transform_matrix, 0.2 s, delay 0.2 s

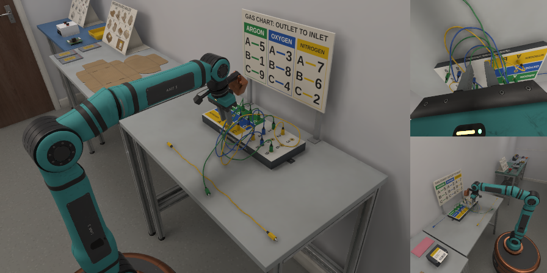R 633 68 1029, 18 1 -98, -4 100 0, 26. Base. Camera 20 -823 1717, 41 71 -57, 83 -55 -8
matrix: -0.983 -0.043 0.176 0.633 -0.043 0.999 0.007 0.068 -0.176 -0.001 -0.984 1.029; gripper: 0.026
base: 0.000 0.000 0.000

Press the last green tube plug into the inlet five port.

matrix: -0.748 0.558 0.359 0.557 0.504 0.830 -0.240 0.010 -0.432 0.001 -0.902 1.014
